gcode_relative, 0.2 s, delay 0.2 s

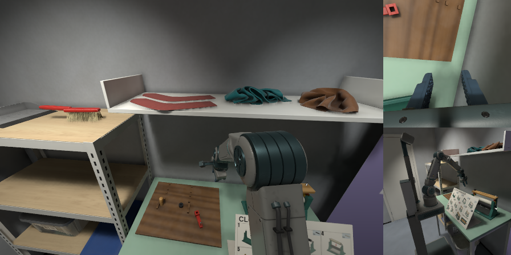R 614 96 243, 39 7 -92, 88 26 39, 42. Base. Camera 15 160 808, 90 10 -42, 11 -99 0

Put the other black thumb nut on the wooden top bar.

G91 G1 X-6.1 Y35.3 Z-22.2 A-5.8 B1.7 C16.2 S41.9
